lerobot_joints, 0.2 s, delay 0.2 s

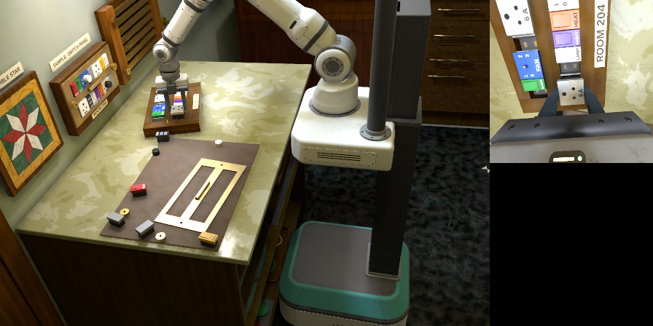R joints 1 43 97 -1 39 -110, 630 -15 81, 1 -1 -100, -95 -32 0, 46. Torso joints 580. Base. Camera -88 1347 940, 27 -75 -60, -96 -26 -9
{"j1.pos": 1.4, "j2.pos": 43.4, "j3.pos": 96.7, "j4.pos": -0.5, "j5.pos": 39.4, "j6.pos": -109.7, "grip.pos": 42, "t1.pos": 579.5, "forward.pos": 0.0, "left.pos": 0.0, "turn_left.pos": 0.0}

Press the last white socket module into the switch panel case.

{"j1.pos": 1.4, "j2.pos": 45.3, "j3.pos": 96.7, "j4.pos": -0.6, "j5.pos": 37.6, "j6.pos": -109.6, "grip.pos": 33, "t1.pos": 579.5, "forward.pos": 0.1, "left.pos": 0.0, "turn_left.pos": 0.0}
